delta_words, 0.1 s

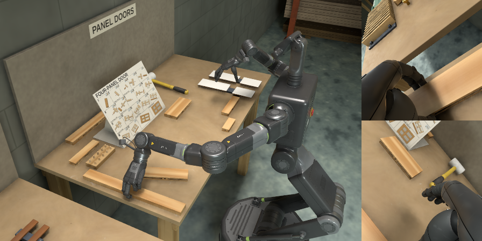R 273 949 1787, 0 100 0, -99 0 11, 96, tips 15 -12 123, 21 106 124, 4 106 125, -13 107 122, -28 104 102. L -192 1084 1055, 0 100 0, 41 0 91, 46, tips 14 -13 125, 24 -74 125, 7 -75 125, -10 -43 56, -22 -42 50. Base. Camera 1100, 1 57 82, 100 -1 0

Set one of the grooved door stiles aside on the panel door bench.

R right 0 tipaway 0t500500500i500500500m500500500r500500500l500500500 L right 1 up 1 away 1 open 3t500501500i500498500m500498500r500500500l501501501 B500500500
